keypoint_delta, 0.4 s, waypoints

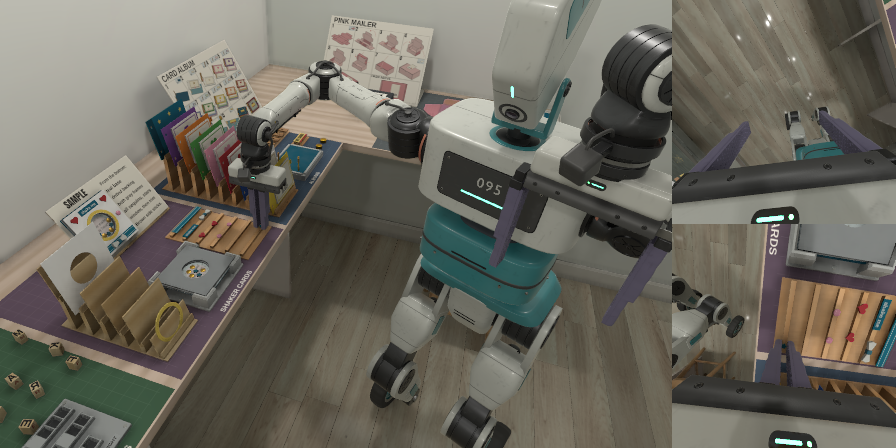R -161 728 915, 0 100 0, -95 0 31, 10. L 278 385 388, 0 100 0, -76 0 65, 128. Base. Camera 1603, 3 62 78, 100 -4 0

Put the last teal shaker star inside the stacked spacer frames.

R479471470495501502503501498 L501500500 B500500500
